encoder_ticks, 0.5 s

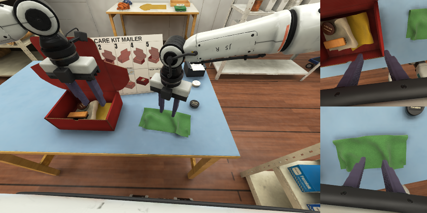R joints 109 12 -113 92 -73 70 -84, 449 -13 93, 3 1 -100, -36 -93 -2, 43. L joints 107 57 -98 110 102 -94 51, 423 265 166, -1 -1 -100, -1 -100 1, 55. Torso joints 327. Base. Head 3 50. Camera 146 4 491, 64 3 -77, 5 -100 0
3283,2180,765,3098,1215,2848,1091,43,3268,2699,937,3295,3206,984,2632,55,327,0,0,2048,2082,2622

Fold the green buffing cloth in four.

3254,2124,781,2999,1238,2881,918,46,3276,2772,940,3299,3194,960,2576,58,328,0,0,2048,2083,2622
